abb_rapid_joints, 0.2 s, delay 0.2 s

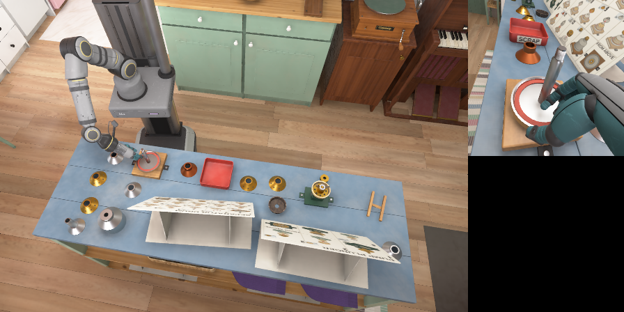R joints 33 31 27 113 39 46 -74, 412 80 68, -39 26 -88, 68 73 -9, 18, tips 13 18 105, 13 60 106, 6 37 62. Torso joints 518. Base. Camera 1094 510 1203, -51 0 -86, 1 100 -1
MoveAbsJ [32.7,31.0,27.4,113.3,39.2,46.4,-74.2], vmax, fine, tool0;
g_MoveTo 17.6;
Set_thumb [12.8,18.3,104.7];
Set_index [12.9,60.4,105.5];
Set_middle [5.6,36.6,62.1];
Set_torso [517.7];
Set_base [0.0,0.0,0.0];

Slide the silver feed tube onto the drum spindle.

MoveAbsJ [35.2,32.0,23.7,106.6,44.1,42.4,-66.0], vmax, fine, tool0;
g_MoveTo 23.5;
Set_thumb [12.9,14.6,104.6];
Set_index [12.8,64.1,105.5];
Set_middle [5.6,36.6,62.2];
